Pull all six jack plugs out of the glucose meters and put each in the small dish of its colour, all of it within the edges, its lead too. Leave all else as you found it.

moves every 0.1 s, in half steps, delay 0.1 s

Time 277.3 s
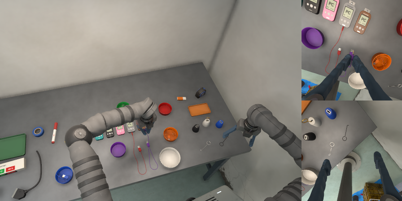C555 R627762370500600500595500468124e683718312 L506773386500600501586500551004e442689336

L503340493498452499500e508410471
L502340494498450499500
L502342494498452499500
L502360494497458501500
L502388494497466501500
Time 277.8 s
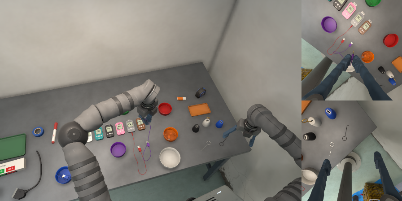C555 R627762370500600500595500468124e683718312 L507739384500600500562499578004e443671330

L502430496499478502500
L501466498
hold
hold
hold
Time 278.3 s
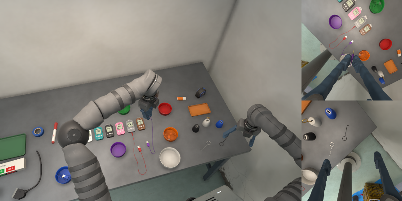C555 R627762370500600500595500468124e683718312 L507728383500600500552500586004e446663327

hold
hold
hold
hold
hold
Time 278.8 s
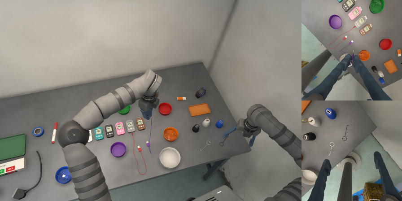C555 R627762370500600500595500468124e683718312 L507728383500600500552500585004e446663327

hold
hold
hold
hold
hold
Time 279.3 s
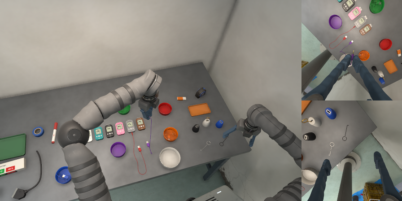C555 R627762370500600500595500468124e683718312 L507728383500600500552500585004e446663327

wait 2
L498472506
L493446510
L491422516
L492418514
L492418514
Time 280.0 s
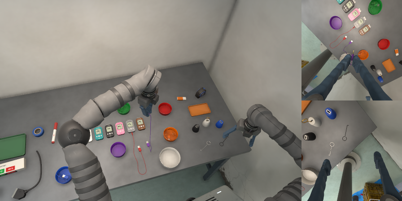C555 R627762370500600500595500468124e683718312 L506719385500600500552500585004e449658325

L493420512
L495428507500500500500
L498436504
L496436498500498500500
L493432497500496500500
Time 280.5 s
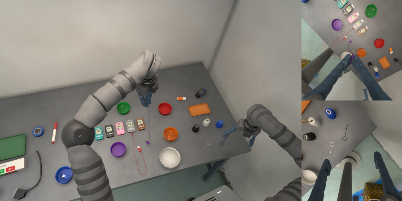C555 R627762370500600500595500468124e683718312 L505703387500600500552500585004e454652322

L484432491500490500500
L475436487500486500500
L465446481500480500500
L455456474499474502500
L442468469499466502500
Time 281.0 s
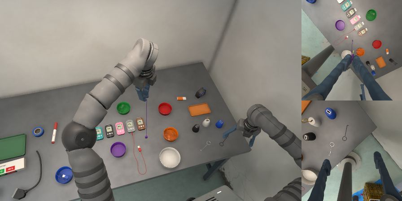C555 R627762370500600500595500468124e683718312 L501691385500600500545500589004e456647318

L434476465500462500500
L428482460500458500500
L424486459500456500500
L422492458499454502500
L422494458497454501500
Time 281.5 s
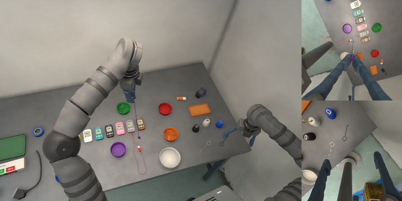C555 R627762370500600500595500468124e683718312 L487685378500600501519499598004e445644309

L422496458497454501500
L424496459498456499500
L430502461500460500500
L437506464500464500500
L447514471499470502500
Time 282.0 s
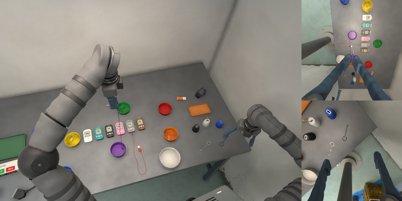C555 R627762370500600500595500468124e683718312 L470684368500600500483500599004e430646297

L456520475499474502500
L468526482497480501500
L477528488500486500500
L487520494500492500500
L494512498
